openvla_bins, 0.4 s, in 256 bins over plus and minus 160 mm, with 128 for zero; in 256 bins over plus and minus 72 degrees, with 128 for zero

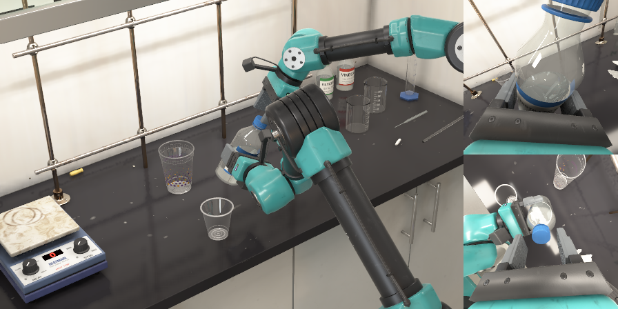R 82 -101 1861, -47 76 45, -24 -60 77, 54. L 21 4 1924, -36 -43 83, 84 23 49, 69. Camera 1123, -3 -86 -51

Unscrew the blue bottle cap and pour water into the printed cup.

120 141 136 128 128 128 146 128 128 128 128 128 128 172
